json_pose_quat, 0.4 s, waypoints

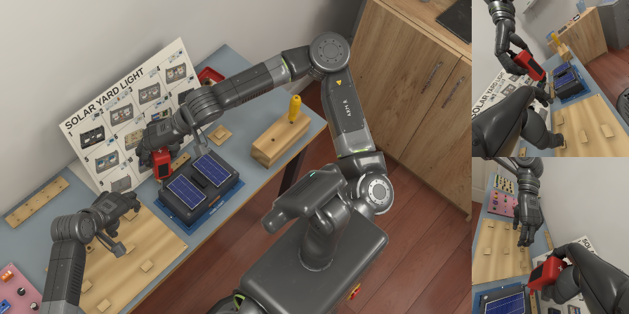R 464 -3 1061, 1 4 -100, 62 78 4, 35, tips 10 20 124, 26 68 125, 8 71 125, -10 44 56, -22 42 50. L 432 150 986, 3 -14 -99, -20 97 -14, 64, tips 15 -8 124, 24 -86 125, 6 -86 125, -10 -40 66, -22 -39 60. Base. Camera -116 462 2347, 30 -41 -86, -73 -68 6
{"right": {"position": [0.464, -0.003, 1.061], "rotation": [0.001, -0.330, -0.944, -0.022], "gripper": 0.035, "thumb": [0.010, 0.020, 0.124], "index": [0.026, 0.068, 0.125], "middle": [0.008, 0.071, 0.125], "ring": [-0.010, 0.044, 0.056], "little": [-0.022, 0.042, 0.050]}, "left": {"position": [0.432, 0.150, 0.986], "rotation": [0.008, -0.102, 0.992, -0.070], "gripper": 0.064, "thumb": [0.015, -0.008, 0.124], "index": [0.024, -0.086, 0.125], "middle": [0.006, -0.086, 0.125], "ring": [-0.010, -0.040, 0.066], "little": [-0.022, -0.039, 0.060]}, "base": [0.000, 0.000, 0.000]}

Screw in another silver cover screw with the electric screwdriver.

{"right": {"position": [0.466, -0.006, 1.059], "rotation": [0.002, -0.221, -0.975, -0.019], "gripper": 0.020, "thumb": [0.028, 0.069, 0.102], "index": [0.021, 0.044, 0.116], "middle": [0.005, 0.046, 0.114], "little": [-0.021, 0.041, 0.051]}, "left": {"position": [0.433, 0.151, 0.986], "rotation": [0.008, -0.102, 0.992, -0.069], "middle": [0.006, -0.087, 0.125], "little": [-0.021, -0.039, 0.060]}}
